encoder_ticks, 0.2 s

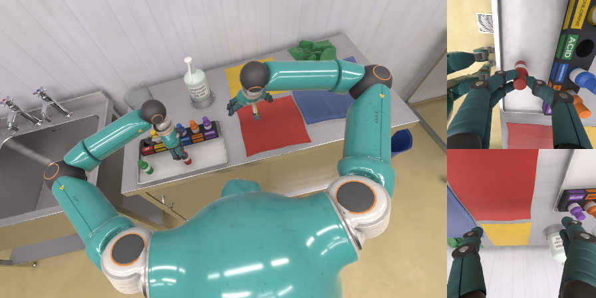R joints 88 55 -53 119 75 -100 -10, 460 -119 1079, 43 1 -90, 0 100 1, 126, tips 0 -75 146, 12 74 147, -12 74 147. L joints 82 62 -61 115 -87 94 71, 404 172 989, 0 0 -100, 100 0 0, 13, tips 0 15 146, 12 -14 146, -12 -16 147. Torso joints 483. Base. Camera -56 -32 1665, 53 5 -85, -18 -97 -18
3046,2669,1446,3407,2900,910,1929,126,0,-75,146,12,74,147,-12,74,147,2979,2751,1353,3360,1056,3122,2858,13,0,15,146,12,-14,146,-12,-16,147,483,0,0,2048

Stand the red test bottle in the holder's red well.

3045,2669,1447,3407,2900,910,1929,126,0,-75,146,12,74,147,-12,74,147,3007,2753,1370,3341,1085,3148,2850,0,0,8,143,12,-10,145,-12,-9,145,483,0,0,2048
